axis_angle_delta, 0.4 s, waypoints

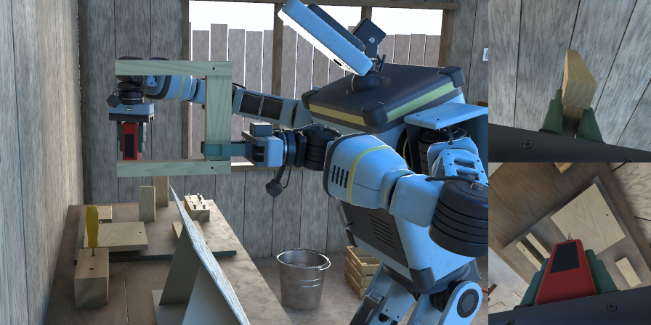R 587 -365 1102, 1 0 -100, 87 -50 1, 42. L 550 231 1207, 100 -10 2, 10 100 0, 15. Base. Camera 852 1230 1405, -34 -92 -21, -94 34 2

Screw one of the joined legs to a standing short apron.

right position: -0.1 0.0 0.1; gripper: 3.0
left position: 0.0 0.0 0.1; rotation: -0.13 -0.99 -0.06 0.2; gripper: 0.0
base: 0.0 0.0 -1.6
